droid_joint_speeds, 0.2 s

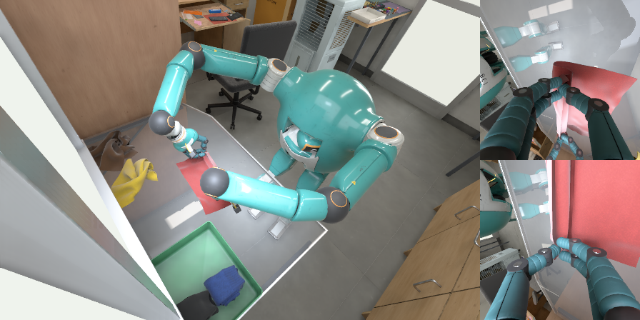R joints 121 67 -97 85 130 -98 51, 462 -226 893, -53 10 -84, 83 -16 -54, 0, tips 0 -8 144, 12 3 146, -12 5 145. L joints 113 30 -66 61 -68 103 47, 501 -25 893, -45 -14 -88, 88 -26 -40, 0, tips 0 7 146, 12 -5 147, -12 -3 146. Torso joints 377. Base. Camera 814 228 1574, -50 -38 -78, -71 69 12

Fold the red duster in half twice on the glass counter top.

[-0.10, -0.16, 0.01, -0.37, 0.00, -0.10, -0.20, 1.00, 0.000, 0.000, 0.000, 0.000, 0.000, 0.000, 0.000, 0.000, 0.000, 0.03, -0.19, -0.04, -0.50, -0.03, 0.07, -0.31, 1.00, 0.000, 0.000, 0.000, 0.000, 0.000, 0.000, 0.000, 0.000, 0.000, 0.000, 0.000, 0.000, 0.00]
